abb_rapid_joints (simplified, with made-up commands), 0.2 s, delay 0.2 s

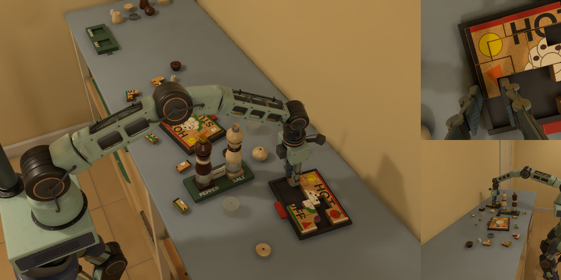R joints 1 66 -20 48 22 61 -11, 731 -109 39, 12 -1 -99, -11 -99 0, 30. Torso joints 387. Base. Camera 97 -806 1135, 30 63 -72, 90 -43 0
MoveAbsJ [1.1,66.2,-20.1,48.2,21.5,61.5,-11.4], v10, fine, tool0;
g_MoveTo 29.8;
Set_torso [387.3];
Set_base [0.0,0.0,0.0];

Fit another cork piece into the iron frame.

MoveAbsJ [-1.6,65.6,-21.9,44.9,20.9,67.1,-3.0], v200, fine, tool0;
g_MoveTo 66.8;
Set_base [0.0,0.1,0.0];
